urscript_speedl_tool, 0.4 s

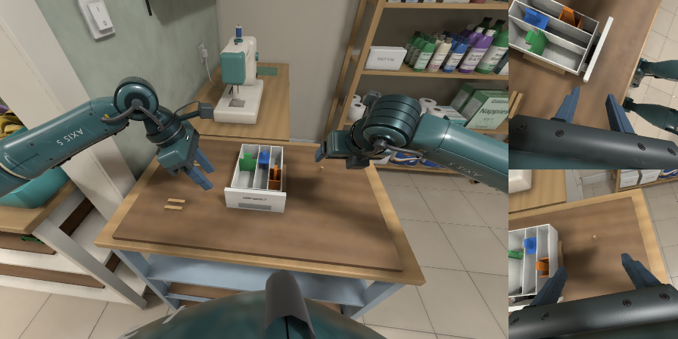R 207 328 389, 4 81 58, 100 -1 -5, 90. L -108 342 340, 42 91 3, 6 0 -100, 44. Base. Head 7 43. Camera 1278, 0 69 73, 100 0 0

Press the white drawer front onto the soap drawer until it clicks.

speedl(in_tool([0.000, 0.000, 0.000, 0.00, 0.00, 0.00]), a=5) # right
rq_move(46) # right
speedl(in_tool([-0.062, 0.003, -0.055, 0.06, 0.01, -0.13]), a=5) # left
rq_move(47) # left
set_base([0.000, 0.000, 0.000])
set_head([0.00, 0.00])
